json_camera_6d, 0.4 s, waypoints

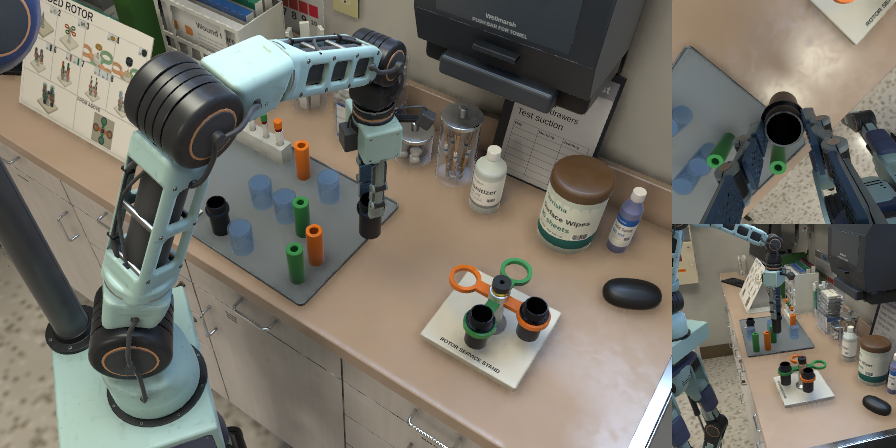R 59 -47 1158, 2 66 75, 31 71 -63, 39. Base. Camera 1077, -3 -66 -75
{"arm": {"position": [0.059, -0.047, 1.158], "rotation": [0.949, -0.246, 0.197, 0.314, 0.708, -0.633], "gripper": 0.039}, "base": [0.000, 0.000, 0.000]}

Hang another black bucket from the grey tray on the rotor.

{"arm": {"position": [0.200, -0.024, 1.133], "rotation": [0.937, -0.277, 0.212, 0.347, 0.693, -0.631], "gripper": 0.033}, "base": [0.000, 0.000, 0.000]}
